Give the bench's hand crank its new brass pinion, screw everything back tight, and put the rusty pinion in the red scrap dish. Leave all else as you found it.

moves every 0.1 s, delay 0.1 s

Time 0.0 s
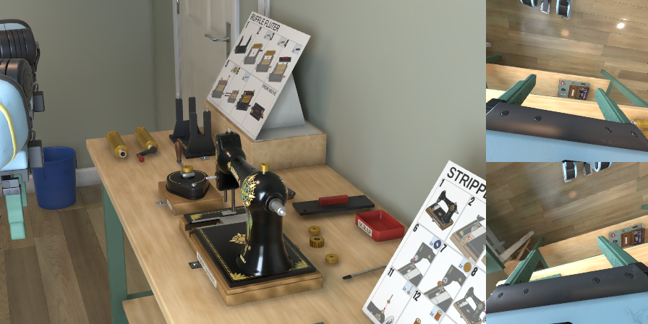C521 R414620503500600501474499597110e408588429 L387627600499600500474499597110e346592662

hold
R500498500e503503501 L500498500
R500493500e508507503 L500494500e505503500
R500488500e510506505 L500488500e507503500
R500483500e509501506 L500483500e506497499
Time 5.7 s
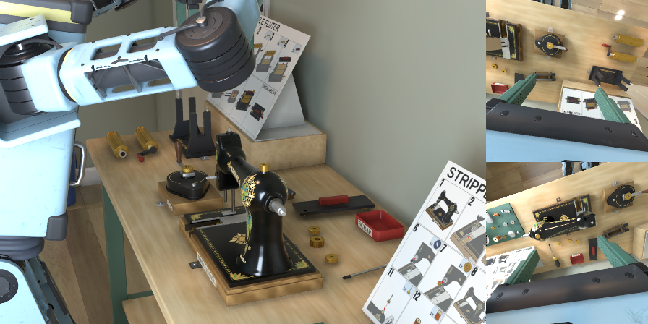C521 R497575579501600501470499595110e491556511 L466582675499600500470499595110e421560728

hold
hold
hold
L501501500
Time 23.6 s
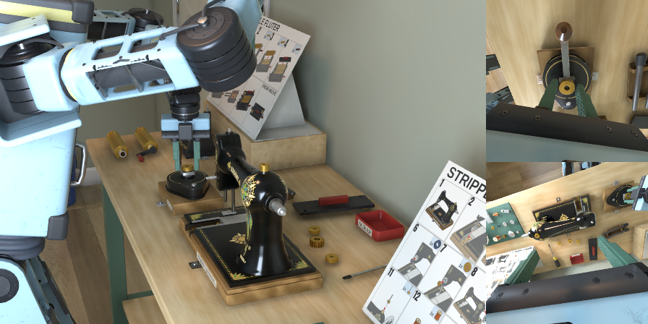C521 R497575579501600501470499595110e491556511 L465656650500600500600500494034e433586718

L500500500500550500500
L500500500500552500500
L500500500500552501500
L500500500500551501500e503491498
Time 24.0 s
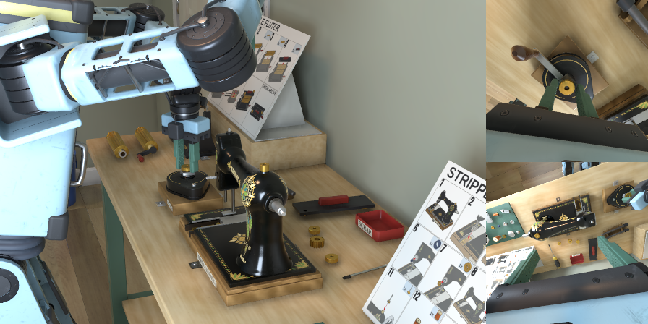C521 R497575579501600501470499595110e491556511 L465656650500600500567500425034e434582718

L500500500500551500500
L500499500500552500500
L500500500500552500500e502492499
L500500500500552500500
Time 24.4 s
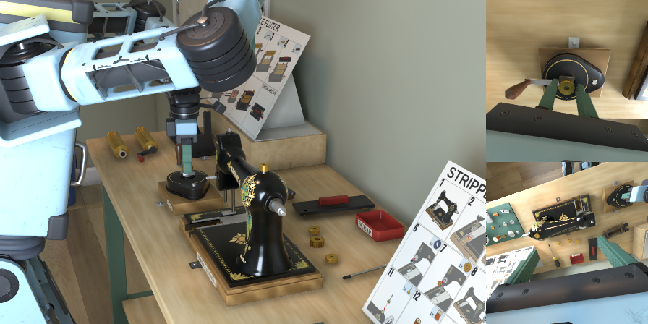C521 R497575579501600501470499595110e491556511 L465656650500600500494500400034e435579717

L500500500500552500500
L500500500500551500500
L500500500500551500500e503492498
L500500500500552501500
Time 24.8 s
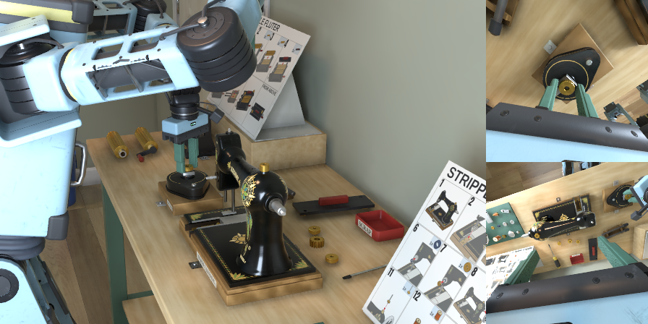C521 R497575579501600501470499595110e491556511 L465656650500600500425500434034e436576716

L500500500500552501500
L500499500500552500500
L500500500500551500500e501493497
L500500500500551500500
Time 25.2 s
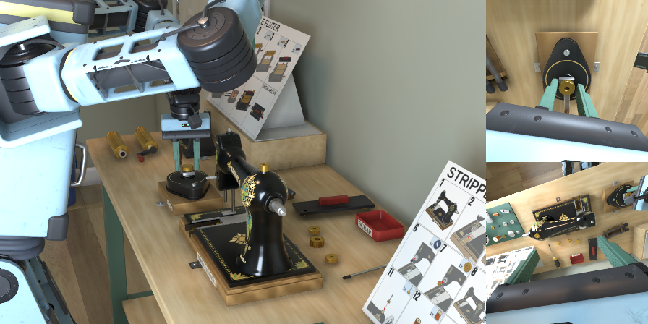C521 R497575579501600501470499595110e491556511 L465656650500600500400500507034e437573716

L500500500500552500500
L500501500500552501500
L500500500500552500500e503493497
L500500500500552500500
